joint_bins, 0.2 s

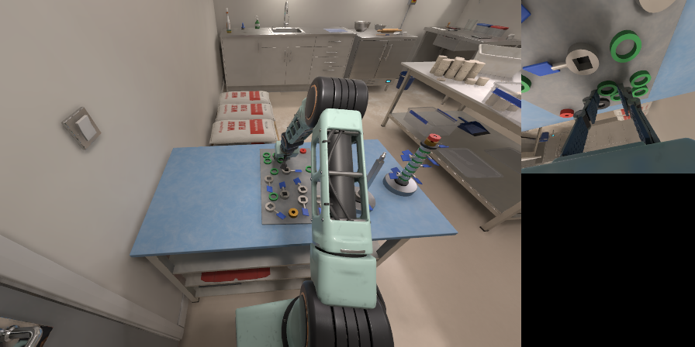R joints 13 51 6 90 -22 4 16, 735 -95 39, 58 -5 -82, 8 100 0, 40. Torso joints 341. Base. Camera 1 123 680, 70 -10 -71, -15 -99 0

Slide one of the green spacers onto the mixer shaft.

132 117 134 130 128 137 126 56 128 128 128 128
